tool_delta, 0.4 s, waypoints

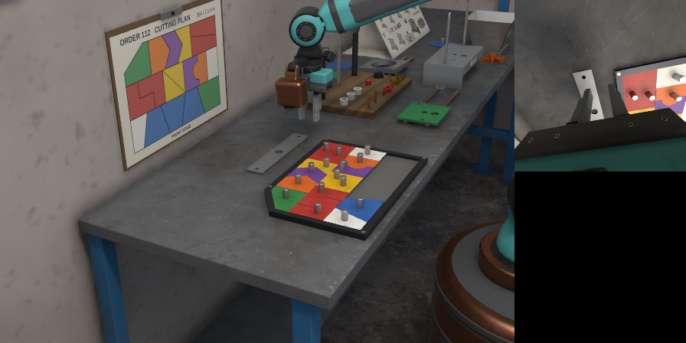R 107 610 1561, 0 100 -1, 87 -1 -48, 30. Base. Camera 1465, -2 44 90, 100 4 0

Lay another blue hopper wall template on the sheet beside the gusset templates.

R627392500501501501500
